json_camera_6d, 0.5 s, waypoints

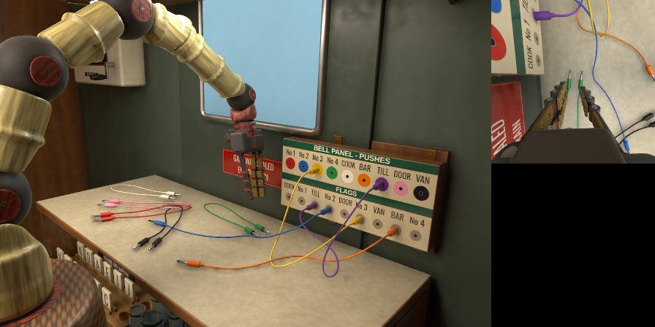R 25 82 1121, 14 99 10, -70 17 -69, 28. Base. Camera 486, 1 -97 -25
{"arm": {"position": [0.025, 0.082, 1.121], "rotation": [0.696, -0.024, -0.717, -0.704, 0.171, -0.689], "gripper": 0.028}, "base": [0.000, 0.000, 0.000]}

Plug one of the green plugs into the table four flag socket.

{"arm": {"position": [0.029, 0.117, 1.146], "rotation": [0.632, -0.008, -0.775, -0.764, 0.162, -0.624], "gripper": 0.028}, "base": [0.000, 0.000, 0.000]}
